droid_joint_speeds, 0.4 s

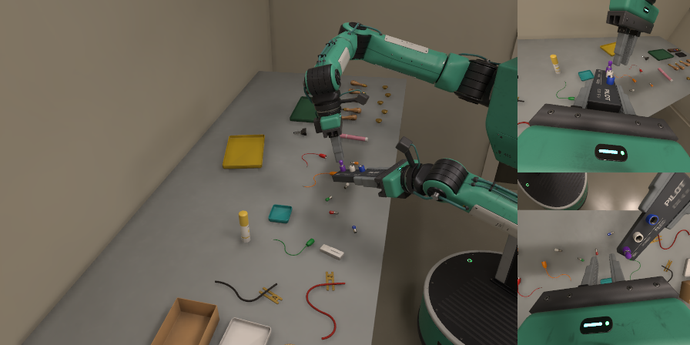R joints 118 53 -110 93 122 -83 80, 603 -286 204, -4 30 -95, 68 70 19, 22. L joints 78 18 -72 91 97 -38 160, 627 -165 211, 14 -92 -37, -99 -15 0, 43. Torso joints 537. Camera 1309 458 832, -43 -71 -55, -83 55 -7

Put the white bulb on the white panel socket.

[-0.17, 0.13, 0.17, 0.19, -0.26, -0.07, -1.89, 0.80, 0.00, 0.00, 0.00, 0.00, 0.00, 0.00, 0.00, 0.70, -0.001]
